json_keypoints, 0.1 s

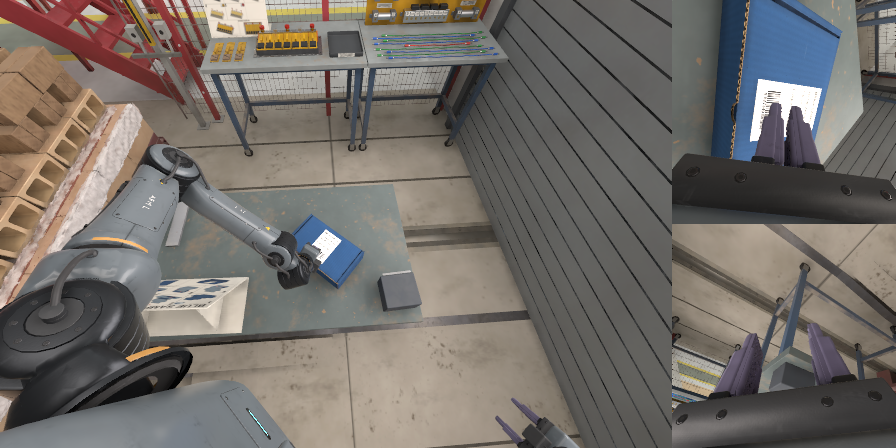R 389 -377 149, 29 34 -90, -96 10 -27, 50. L 386 302 121, 56 29 -77, 80 4 60, 8. Base. Head 41 62. Camera 208 42 892, 35 31 -88, 66 -75 0
{"right": {"points": [354.7, -417.7, 256.3, 422.8, -380.8, 158.2, 356.0, -374.1, 139.2]}, "left": {"points": [318.3, 267.5, 214.0, 397.4, 302.8, 129.7, 374.7, 301.7, 112.7]}, "base": [0.0, 0.0, 0.000], "head": [0.720, 1.081]}

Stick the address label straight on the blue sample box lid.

{"right": {"points": [355.1, -417.7, 256.3, 423.2, -380.7, 158.2, 356.4, -374.1, 139.2]}, "left": {"points": [333.1, 274.5, 192.2, 410.4, 310.0, 106.2, 386.5, 308.9, 89.3]}, "base": [0.0, 0.1, 0.000]}
